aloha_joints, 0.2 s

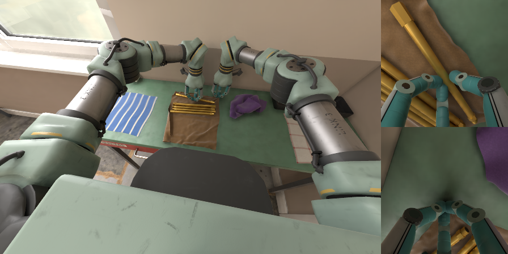R joints 91 2 -108 41 -104 92 10, 653 -49 759, 3 1 -100, -100 -2 -3, 0, tips 0 -5 148, 5 4 147, -9 4 148. L joints 91 12 -104 63 -111 94 13, 608 79 758, 0 0 -100, 99 -13 0, 9, tips 0 17 147, 6 -8 144, -7 -8 144. Torso joints 220. Base. Head 10 56. Camera 97 13 1243, 55 10 -83, 17 -99 0
[1.597, 0.218, -1.807, 1.094, -1.937, 1.649, 0.232, 0.06, 0.000, 0.017, 0.147, 0.006, -0.008, 0.144, -0.007, -0.008, 0.144, 1.590, 0.027, -1.880, 0.717, -1.817, 1.611, 0.167, 0.00, 0.000, -0.005, 0.148, 0.005, 0.004, 0.147, -0.009, 0.004, 0.148, 0.220, 0.000, 0.000, 0.000, 0.173, 0.976]

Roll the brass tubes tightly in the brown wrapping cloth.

[1.625, 0.233, -1.802, 1.137, -1.935, 1.673, 0.285, 0.00, 0.000, 0.002, 0.140, -0.003, 0.002, 0.137, 0.003, 0.001, 0.137, 1.591, 0.028, -1.880, 0.719, -1.817, 1.610, 0.168, 0.35, 0.000, 0.028, 0.123, -0.030, -0.018, 0.111, 0.030, -0.018, 0.111, 0.220, 0.000, 0.000, 0.000, 0.172, 0.976]
